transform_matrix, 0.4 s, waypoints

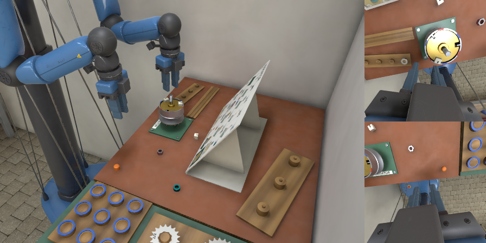R 356 -179 176, 9 2 -100, -5 -100 -2, 24. L 433 61 147, 0 -1 -100, -50 -86 0, 31. Base. Camera 752 -804 704, -24 75 -62, 95 31 1
right matrix: 0.994 -0.053 0.094 0.356 -0.055 -0.998 0.015 -0.179 0.093 -0.020 -0.995 0.176; gripper: 0.024
left matrix: 0.865 -0.502 0.003 0.433 -0.502 -0.865 -0.007 0.061 0.007 0.005 -1.000 0.147; gripper: 0.031
base: 0.000 0.000 0.000

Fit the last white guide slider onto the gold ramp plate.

right matrix: 0.994 -0.053 0.093 0.357 -0.055 -0.998 0.015 -0.179 0.092 -0.020 -0.996 0.175
left matrix: 0.975 -0.222 0.000 0.519 -0.222 -0.975 -0.002 0.048 0.000 0.002 -1.000 0.138
